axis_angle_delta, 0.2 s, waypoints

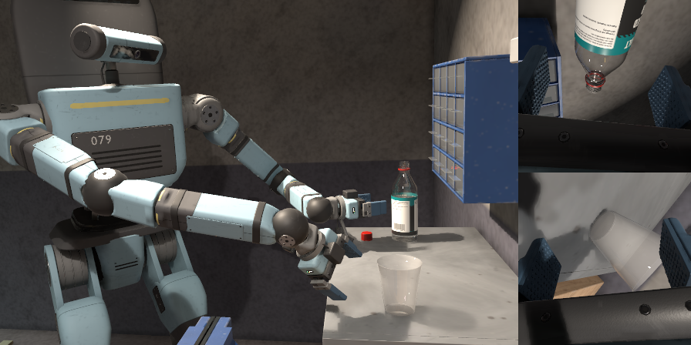R 735 242 981, 16 69 -70, -26 72 65, 94. L 475 618 1024, 37 93 0, -93 37 0, 94. Camera 1451 -439 1376, -82 55 -17, 56 83 -6

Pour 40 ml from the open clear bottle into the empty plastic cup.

right position: 0.0 0.0 0.0; rotation: -0.49 -0.44 -0.75 0.1
left position: 0.0 0.2 0.0; rotation: -0.74 0.57 -0.36 0.1
